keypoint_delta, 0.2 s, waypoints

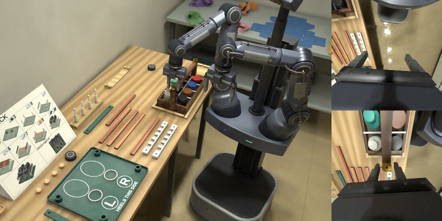R 90 1010 1443, 0 100 0, 94 0 -33, 40. L 265 854 1180, 0 100 0, 81 0 -58, 110. Base. Camera 1175, 3 63 78, 100 -5 0

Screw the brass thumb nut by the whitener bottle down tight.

R501500499495500472501500531 L500500500500500500500500500 B500500500
